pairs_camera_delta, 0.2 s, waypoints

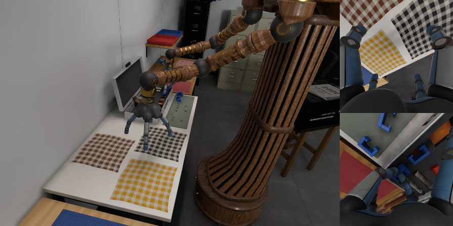R -12 -221 1754, -6 85 53, -98 -16 15, 5, tips 0 -6 178, 146 0 158, 0 19 180, -110 0 179. L -108 98 1040, -6 85 53, 2 -53 85, 195, tips 0 110 179, 110 0 179, 0 -110 179, -110 0 179. Base. Camera 1640, 6 -85 -53

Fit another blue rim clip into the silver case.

R: position x=+0 y=+2 z=+1 rotation rx=-0.2 ry=+0.1 rz=-0.2 grip=-5 thumb thumb_x=+0 thumb_y=+9 thumb_z=-6 index index_x=+0 index_y=+0 index_z=+0 middle middle_x=+0 middle_y=-12 middle_z=-6 ring ring_x=+0 ring_y=+0 ring_z=+0 | L: position x=+0 y=+0 z=+0 rotation rx=+0.1 ry=+0.0 rz=+0.0 | base forward=+0 left=+0 turn_left=+0.0
